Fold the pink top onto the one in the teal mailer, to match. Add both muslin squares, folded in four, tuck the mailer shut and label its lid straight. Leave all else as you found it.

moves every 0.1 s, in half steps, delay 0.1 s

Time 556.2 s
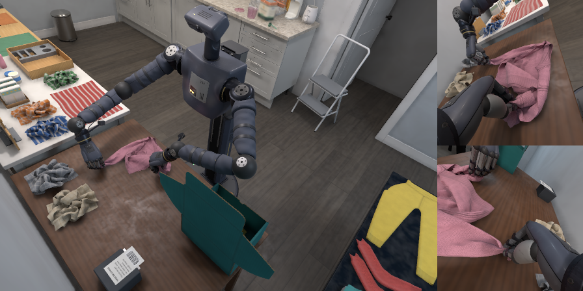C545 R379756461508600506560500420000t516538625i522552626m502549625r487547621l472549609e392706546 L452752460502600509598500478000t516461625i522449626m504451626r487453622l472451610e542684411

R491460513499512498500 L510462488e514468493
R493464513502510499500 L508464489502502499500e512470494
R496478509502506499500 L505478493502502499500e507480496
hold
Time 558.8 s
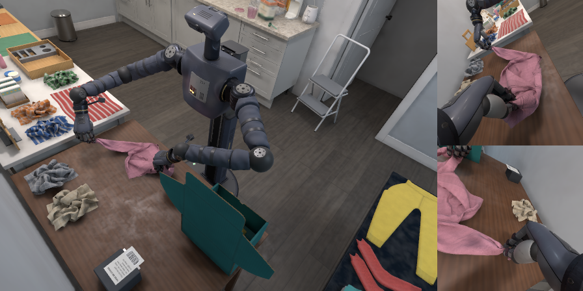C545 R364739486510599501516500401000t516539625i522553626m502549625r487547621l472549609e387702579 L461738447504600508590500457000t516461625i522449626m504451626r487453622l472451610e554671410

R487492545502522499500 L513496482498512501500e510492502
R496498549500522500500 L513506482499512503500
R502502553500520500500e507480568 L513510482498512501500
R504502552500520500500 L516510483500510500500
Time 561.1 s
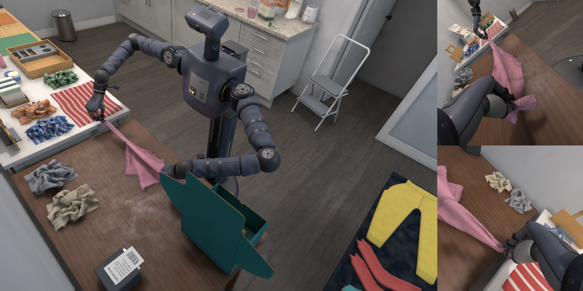C545 R364739523510599496462500407000t515539625i522553626m502550625r487547621l472549609e395674620 L471743434503600504574500433000t515460625i522449626m504450627r487453622l472451610e561674412

hold
R498496514 L508500503500504500500
R496490527500502500500 L515500508499506498500e507492501
R495488534 L517500512499506498500e507492501
R495488534503502501500 L516498510500506500500e508498503
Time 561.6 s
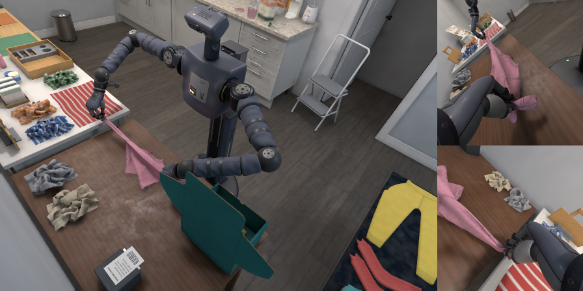C545 R364738527510599496461500408000t515539625i522553626m502550625r487547621l472549609e396666622 L474743435504600503572500431000t515460625i522448626m504450627r487453622l472451610e562673412

R494488532 L516500510500506500500e511500504
R494486532500502500500 L518500509500506500500e511498504
R493488535 L518502509499506498500
R492488533500502500500 L518500509499506498500
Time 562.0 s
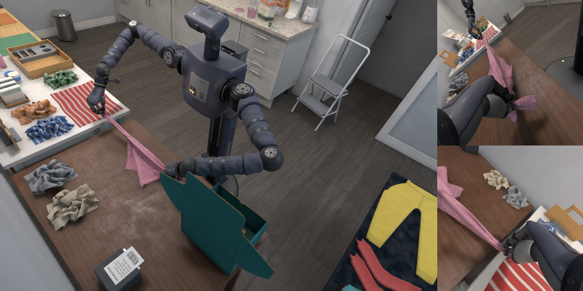C545 R363735534510599496460500408000t515540625i522553627m502550625r487547621l472549609e398654624 L477743438504600503569500427000t515460625i522448626m504450627r487453622l472451610e565672413

R495492521
R497498508 Lr502507496
hold
L500500500
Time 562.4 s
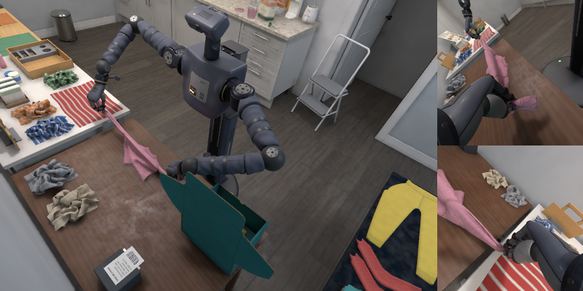C545 R362735537510599496459500409000t515540625i522553626m502550625r487547621l472549609e398651624 L478743438504600503568499426000t515460625i522448626m504450627r488454621l472451610e565672413

hold
Lr501503499
hold
hold
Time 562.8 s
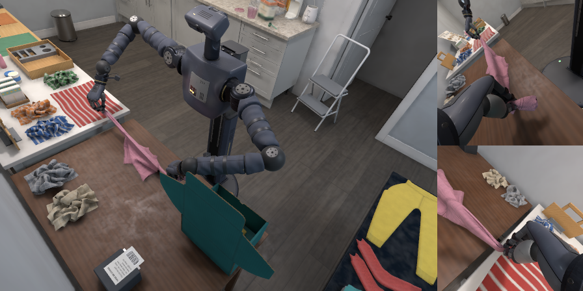C545 R362735537510599496459500409000t515540625i522553626m502550625r487547621l472549609e398651624 L478743438504600503568499426000t515460625i522448626m504450627r488455621l472451610e565672413

hold
hold
hold
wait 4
R489484492500502500500 L488484490500486500500
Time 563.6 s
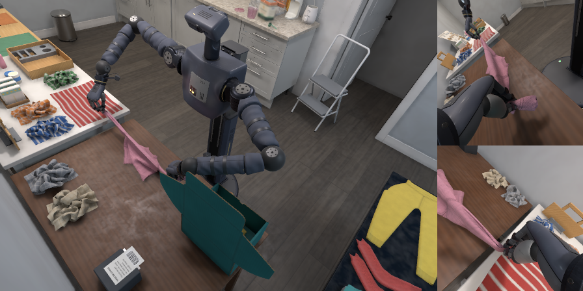C545 R362735537510599496459500409000t515540625i522553626m502550625r487547621l472549609e398651624 L478743438504600503568499426000t515460625i522448626m504450627r489455621l472451610e565672413

R477470485 L475468481500472500500
R472464480500502500500 L470460480501468502500
R472466480500504500500 L468460480501468502500
R470464481 L468460480500466500500
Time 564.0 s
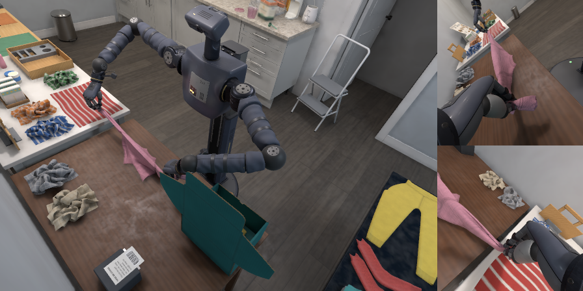C545 R357729533510599496458500409000t515540625i522553626m502550625r487547621l472549609e397655624 L473737435503600504580500440000t515460625i522448626m504450627r489455621l472451610e566670413

R470464481501504502500 L469460478500466500500
R472466480 L469462478500468500500
R472466480500504500500 L469462478500468500500e491480496
R470464481 L469460478500466500500e491478496
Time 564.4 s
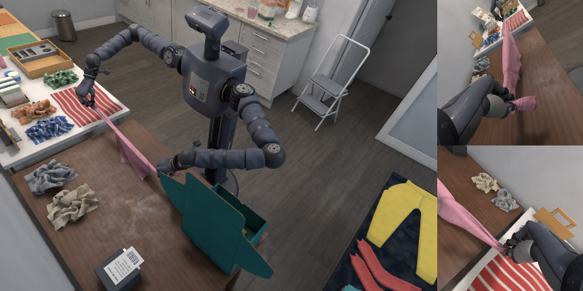C545 R351721529509599496456501410000t515540625i522553626m502550625r487547621l472549609e395667621 L466728430502600505592500462000t515460625i522448626m504450627r489455621l472451610e564666412

R470464481500502500500 L470460480498466501500e491478496
R469464478500502500500 L468460476498468501500e484480495
R467462474500504500500e487528475 L466458472497468499500e478478496
R465462471e476544447 L463456472497466499500
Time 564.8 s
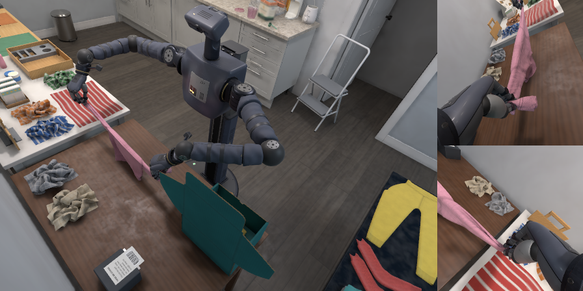C545 R345713524510599495454500411000t515540625i522553626m502550625r487547621l472549609e391677614 L458719425500600505599500485000t515460625i522448626m504450627r489455621l472451610e560662411

R465460471501502502500 L463456472497466499500
R465462471 L463454472496468500500
R464460473501504502500 L463454472496468500500
R466460472 L464456473497466499500
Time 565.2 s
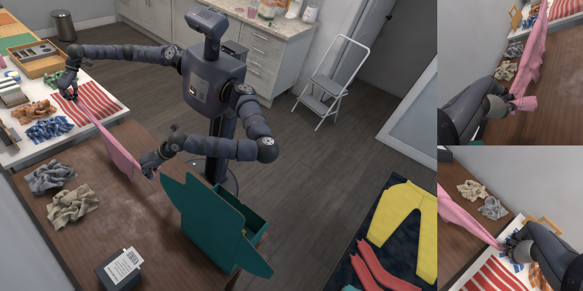C545 R337705518509599495452500412000t515540625i522553626m502550625r487547621l472549609e386685601 L450710419500600503600500510000t514459625i522448626m504450627r489455621l472451610e553657410

R466460472500502500500 L464454473497466499500
R466460472500502500500 L463454472496468500500e462468499
R467464474500504500500 L466458472496470500500
R477478480 L476474479498478501500
